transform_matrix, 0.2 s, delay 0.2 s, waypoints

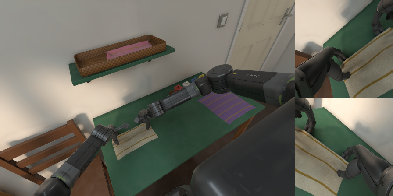R 520 21 766, -3 8 -100, 100 9 -3, 47, tips 15 16 124, 24 78 125, 7 78 125, -10 40 66, -21 39 59. L 523 205 766, -3 -7 -100, -99 12 2, 47, tips 15 -16 124, 23 -78 126, 6 -78 125, -10 -40 66, -21 -39 59. Base. Camera 46 190 1416, 69 -30 -66, -48 -87 -10
right matrix: -0.086 0.996 -0.035 0.520 0.993 0.088 0.075 0.021 0.078 -0.028 -0.997 0.766; gripper: 0.047; thumb: 0.015 0.016 0.124; index: 0.024 0.078 0.125; middle: 0.007 0.078 0.125; ring: -0.010 0.040 0.066; little: -0.021 0.039 0.059
left matrix: -0.120 -0.992 -0.033 0.523 -0.990 0.122 -0.073 0.205 0.076 0.024 -0.997 0.766; gripper: 0.047; thumb: 0.015 -0.016 0.124; index: 0.023 -0.078 0.126; middle: 0.006 -0.078 0.125; ring: -0.010 -0.040 0.066; little: -0.021 -0.039 0.059
base: 0.000 0.000 0.000

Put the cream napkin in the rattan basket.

right matrix: -0.095 0.995 -0.027 0.519 0.993 0.097 0.074 0.021 0.076 -0.019 -0.997 0.763; thumb: 0.015 0.017 0.124; ring: -0.010 0.041 0.065; little: -0.021 0.040 0.059
left matrix: -0.113 -0.993 -0.027 0.523 -0.991 0.115 -0.071 0.205 0.074 0.018 -0.997 0.762; gripper: 0.046; thumb: 0.015 -0.017 0.124; index: 0.024 -0.078 0.126; middle: 0.006 -0.077 0.125; little: -0.021 -0.039 0.060
